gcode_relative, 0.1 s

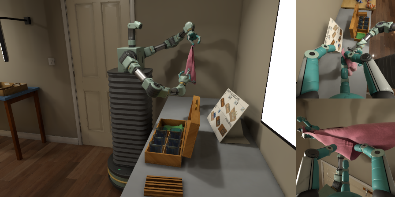R 517 21 364, 18 84 50, -39 53 -75, 52, tips 0 -34 147, 29 17 146, -29 17 147. L 564 39 600, 20 -74 -64, -80 -50 33, 20, tips 0 5 144, 33 -19 147, -7 -8 145. Base. Camera 572 -1774 670, -21 93 -29, 98 22 -1

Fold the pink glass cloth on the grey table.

T1 G91 G1 X-0.8 Y0.3 Z1.0 A0.0 B0.0 C0.0 S52.4
T2 G91 G1 X0.0 Y0.0 Z0.0 A0.0 B0.0 C0.0 S5.2
